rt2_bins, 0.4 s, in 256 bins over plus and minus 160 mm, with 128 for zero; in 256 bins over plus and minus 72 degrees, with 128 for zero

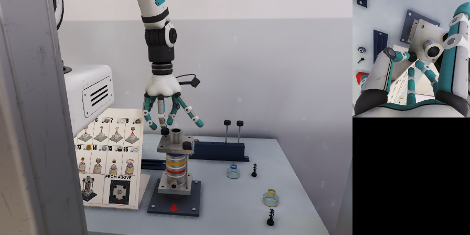R 415 -166 235, -3 -2 -100, -82 58 1, 30, tips 0 -20 145, 108 -35 133, 10 13 144, -18 25 150, -113 -37 129. Base. Camera -326 -287 520, 94 11 -34, 11 -99 -1

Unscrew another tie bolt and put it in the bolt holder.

0 127 127 131 129 126 115 197 128 127 129 128 128 128 129 129 129 133 121 126 128 128 128 128 128 128
